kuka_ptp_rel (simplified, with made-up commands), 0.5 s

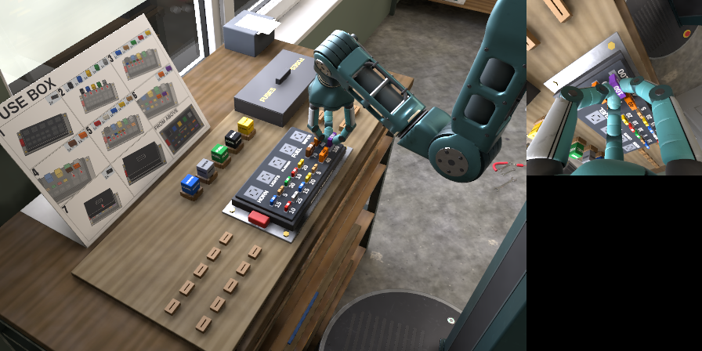R joints 21 -4 117 -29 -89 -136, 337 -153 77, -6 4 -100, -32 95 6, 3, tips 0 -7 150, 14 8 153, -6 3 151. Torso joints 750. Base. Camera 192 638 756, 25 -66 -71, -94 -35 -1

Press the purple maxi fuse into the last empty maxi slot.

PTP_REL {A1 0.08, A2 -0.44, A3 -2.80, A4 -0.02, A5 2.81, A6 1.47}
GRIP(18.9)
